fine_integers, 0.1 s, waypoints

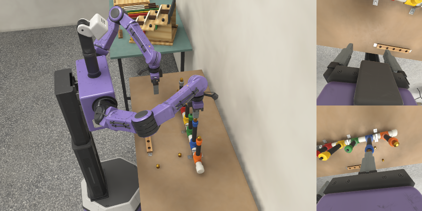R 503 -289 1081, 0 0 -100, -13 -99 0, 0. L 378 66 1020, 0 0 -100, -13 -99 0, 94. Base. Camera 93 -1251 2146, 16 71 -69, 97 -26 -4
50267,-28857,108116,31319,-2068,57,0,37835,6564,102035,31332,-2060,30,9352,0,0,0

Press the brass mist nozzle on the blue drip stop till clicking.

50277,-28967,106238,31345,-2091,-58,0,38016,6491,101926,31311,-1955,4,9352,-7,0,-2
